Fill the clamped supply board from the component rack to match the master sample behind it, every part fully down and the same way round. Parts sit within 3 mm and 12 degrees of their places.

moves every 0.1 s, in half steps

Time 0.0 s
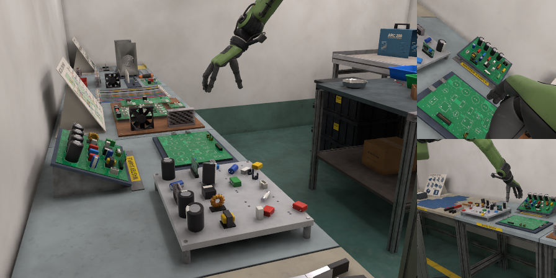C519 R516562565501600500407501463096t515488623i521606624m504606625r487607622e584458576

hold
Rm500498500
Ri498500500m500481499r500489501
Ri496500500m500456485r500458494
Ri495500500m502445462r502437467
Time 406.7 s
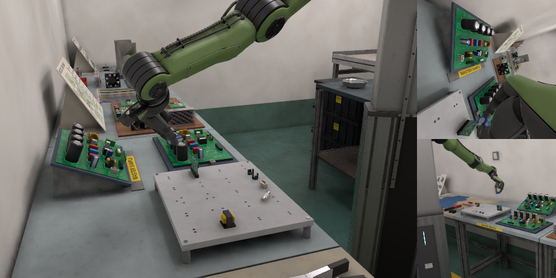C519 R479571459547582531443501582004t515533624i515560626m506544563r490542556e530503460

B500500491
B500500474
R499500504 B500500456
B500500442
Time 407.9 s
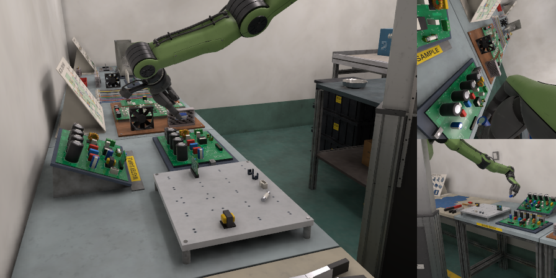C519 R479570511555582515471501596004t515533624i515560626m506544563r490542556e528503496

hold
R502500501
hold
hold
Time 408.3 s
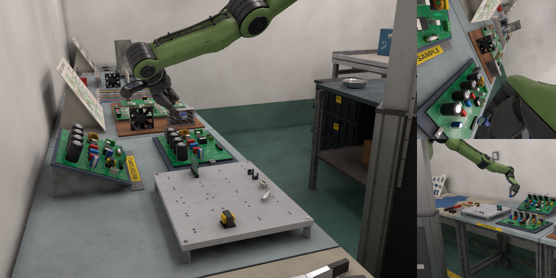C519 R479570510555582515471501596004t515533624i515560626m506544563r490542556e528503495

hold
R502500501498494495500
R505502502496488489500
R507504505495482482500
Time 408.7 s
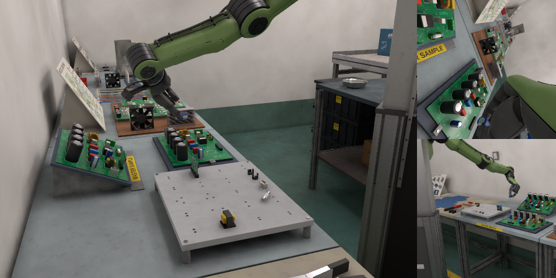C519 R480571511558580517466504594004t515533624i515560626m506544563r490542556e528503495

R508504508492478479500
R509504508493476477500
R509504508493474477500
R508504506493472475500
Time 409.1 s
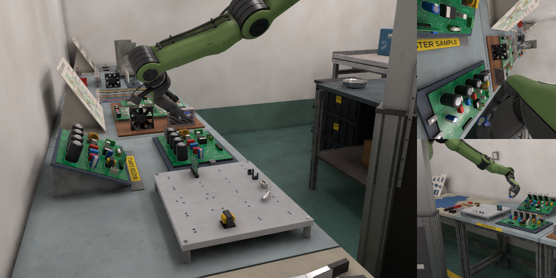C519 R482571513567570524451516586004t515533624i515560626m506544563r490542556e528504496

R510504507492474474500
R510504507492474474500
R510504507493474475500
R510504507493474475500
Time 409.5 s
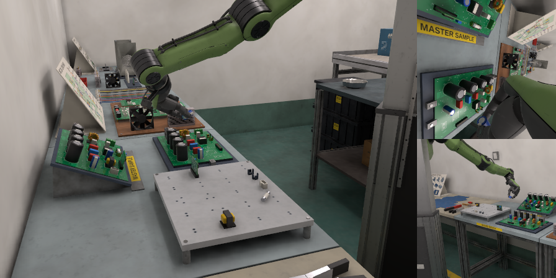C519 R484572515573559535440531574004t515533624i515560626m506544563r490542556e529505497

R510504507493476475500t504520493i504480492m500501499r500501500
R509502508493476475500
R508504506493474475500
R508504506493474475500
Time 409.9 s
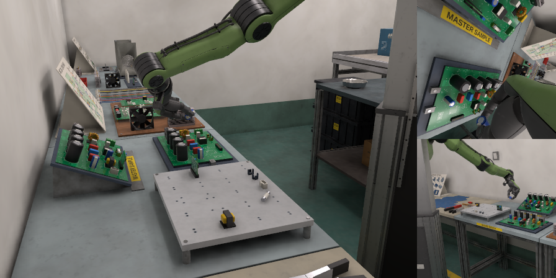C519 R486572516575547546435546561005t516533624i518560626m506545562r490543556e530507498

R510506507493474475500
R511504509494476473500
R512504507494476473500
R510504507494476473500
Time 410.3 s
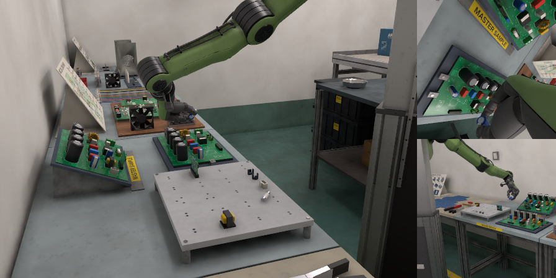C519 R488573519574535557435560547005t516533624i518560626m506545562r490543556e531508499

R510506507493474475500
R509506508494476473500
R511506509494476473500
R509504508494476473500
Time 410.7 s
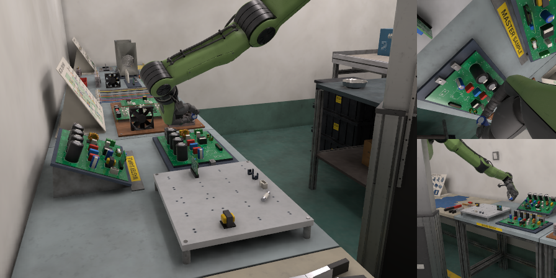C519 R490574521568524569441574532005t516533624i518560626m506545562r490543556e533509499

R509506508494476473500
R509504508494476473500
R509504508496476474500
R509504508496476474500
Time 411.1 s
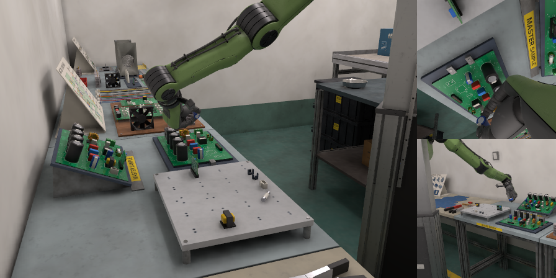C519 R492574523559515580452585520005t516533624i518560626m506545562r490543556e534511500

R511506509495476472500
R509508508495476472500
R509508510494478473500t504520493
R509508510496478474500
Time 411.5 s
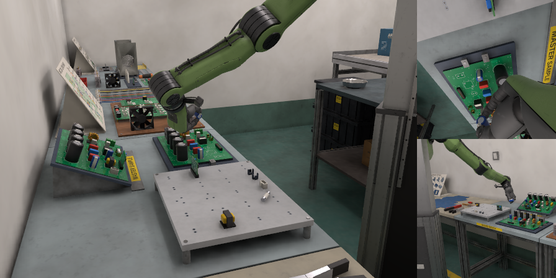C519 R493576526547507588467594510005t516533624i518560626m506545562r490543556e536513501

R509506510496478474500
R508506508496478474500
R505504509496482479500
R504502506498488484500
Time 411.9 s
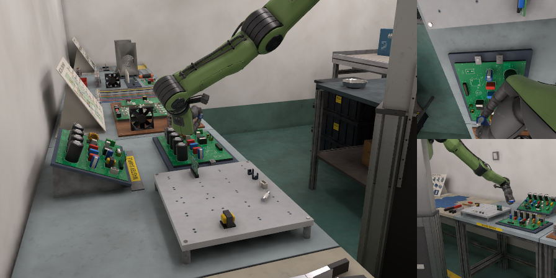C519 R494577528534502594483598504005t517533624i518560626m506545562r490543556e538514502

R502500505500492491500
R501500503500496496500
R502500501
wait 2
R500500500
hold
